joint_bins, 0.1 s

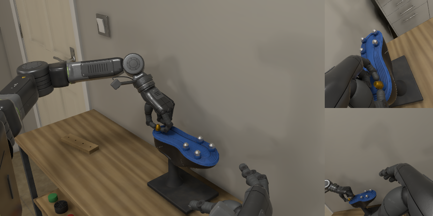R joints 38 38 -15 109 -77 53 -146, 463 -98 356, -21 95 -22, 93 27 25, 96, tips 15 -12 123, 21 106 124, 4 106 125, -13 107 122, -28 104 102. L joints 99 77 -95 85 119 -67 -50, 465 420 204, -1 0 -100, -59 81 0, 11, tips 18 -28 106, 18 -64 108, 7 -44 65, -10 -41 58, -22 -40 52. Torso joints 300. Base. Camera 246 -622 785, 20 88 -43, 97 -24 -6

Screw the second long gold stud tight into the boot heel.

128 128 128 128 128 128 128 255 128 128 128 128 128 128 128 128 128 128 128 128 128 128 128 129 134 128 143 103 138 172 30 128 128 128 128 128 128 128 128 129 128 128 130 128 128 128 128 128 128 128
